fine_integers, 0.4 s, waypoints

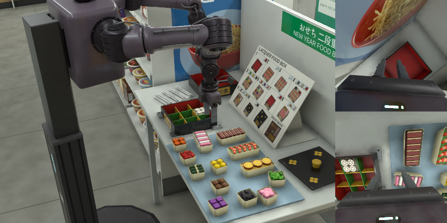R 455 -152 100, 1 0 -100, -15 -99 0, 57. L 697 280 175, 26 19 -95, 57 -82 0, 30. Base. Camera -360 -1399 980, 39 78 -50, 88 -48 -6
45485,-15216,10006,31285,-2428,86,5742,69677,28034,17454,-28666,-8905,-4758,3016,0,0,0

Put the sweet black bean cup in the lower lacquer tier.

40921,-29452,9752,31331,-2034,-3,6042,69660,27955,17495,-28659,-8900,-4762,3016,-13,-11,2
